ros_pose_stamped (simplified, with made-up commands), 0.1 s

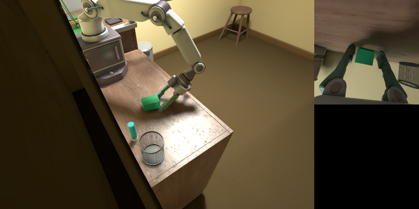R 383 117 21, -20 -72 -66, 96 -27 0, 58. Camera 838 -151 572, -60 32 -74, 53 85 -6
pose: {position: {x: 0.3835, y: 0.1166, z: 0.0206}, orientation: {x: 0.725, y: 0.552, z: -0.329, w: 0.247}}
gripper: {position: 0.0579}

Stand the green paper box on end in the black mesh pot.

pose: {position: {x: 0.3831, y: 0.1163, z: 0.0206}, orientation: {x: 0.725, y: 0.553, z: -0.328, w: 0.247}}
gripper: {position: 0.0420}
